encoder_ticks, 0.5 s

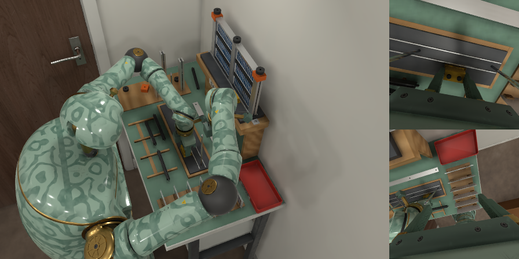R joints 130 8 -101 83 -94 106 -141, 475 13 279, 0 0 -100, 0 -100 0, 110. L joints 97 49 -104 120 -129 91 49, 424 198 31, 1 0 -100, 4 -100 0, 43. Torso joints 262. Base. Camera 176 -625 1259, 20 58 -79, 95 -32 1
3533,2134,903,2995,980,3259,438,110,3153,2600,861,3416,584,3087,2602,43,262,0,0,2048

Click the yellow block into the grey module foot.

3532,2132,902,2989,980,3261,433,110,3133,2596,856,3403,572,3071,2605,33,261,0,0,2048
